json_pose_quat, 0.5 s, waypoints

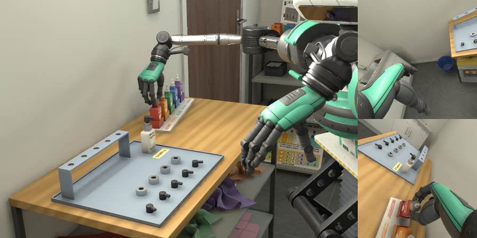R 500 -538 111, 0 0 -100, 64 77 0, 26, tips 15 23 124, 24 63 125, 6 66 125, -10 40 66, -22 39 59. L 371 364 274, 0 0 -100, -100 0 0, 96, tips 15 12 123, 21 -106 124, 4 -106 125, -13 -107 122, -28 -104 102. Base. Camera 653 1094 636, -14 -93 -34, -99 16 -3
{"right": {"position": [0.500, -0.538, 0.111], "rotation": [0.002, -0.342, -0.940, 0.000], "gripper": 0.026, "thumb": [0.015, 0.023, 0.124], "index": [0.024, 0.063, 0.125], "middle": [0.006, 0.066, 0.125], "ring": [-0.010, 0.040, 0.066], "little": [-0.022, 0.039, 0.059]}, "left": {"position": [0.371, 0.364, 0.274], "rotation": [0.001, 0.707, -0.707, 0.000], "gripper": 0.096, "thumb": [0.015, 0.012, 0.123], "index": [0.021, -0.106, 0.124], "middle": [0.004, -0.106, 0.125], "ring": [-0.013, -0.107, 0.122], "little": [-0.028, -0.104, 0.102]}, "base": [0.000, 0.000, 0.000]}

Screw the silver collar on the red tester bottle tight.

{"right": {"position": [0.498, -0.539, 0.111], "rotation": [0.001, -0.697, -0.717, -0.001], "gripper": 0.008, "thumb": [0.016, 0.037, 0.121], "index": [0.023, 0.058, 0.123], "middle": [0.006, 0.058, 0.123], "ring": [-0.010, 0.040, 0.061], "little": [-0.020, 0.040, 0.056]}, "left": {"position": [0.370, 0.364, 0.274]}}
